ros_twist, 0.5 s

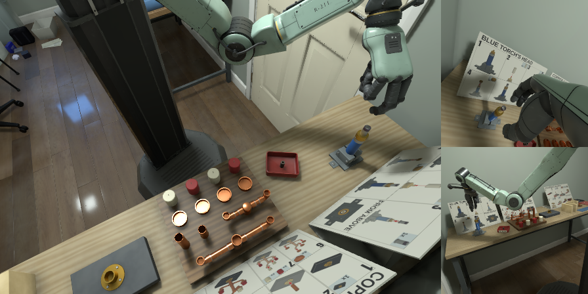R 664 302 240, 0 0 -100, 81 -59 0, 54, tips 19 19 149, 31 92 150, 8 93 150, -13 49 79. Base. Camera 733 -257 689, -44 34 -83, 69 72 -6

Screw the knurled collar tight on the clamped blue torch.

finished: true
